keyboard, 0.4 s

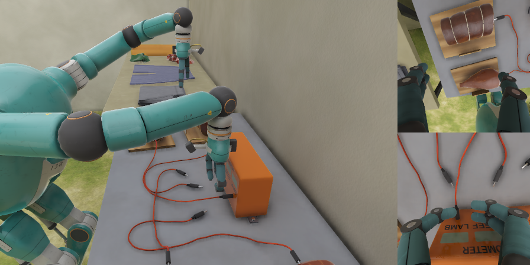R 58 440 577, 0 100 -1, -14 1 99, 23, tips 0 -21 130, 12 19 131, -12 20 131. L -57 288 1070, 0 100 0, -6 0 -100, 126, tips 0 75 145, 12 -74 147, -12 -74 147. Base. Camera 517, 1 45 90, 100 -3 0

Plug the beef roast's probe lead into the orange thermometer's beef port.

R> a44 f4 w53 e13
